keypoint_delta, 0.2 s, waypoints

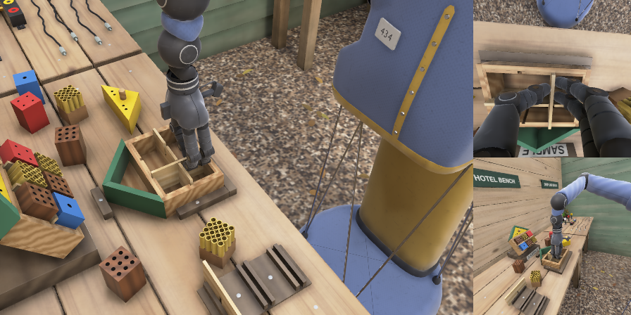R -94 725 703, 2 100 -6, 53 -6 -85, 5, tips 0 -14 176, 15 13 178, -15 13 178. Camera 797, 0 72 69, 100 -1 0

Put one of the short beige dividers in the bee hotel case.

R499487500493500514512498485t500487500i500512500m500513500
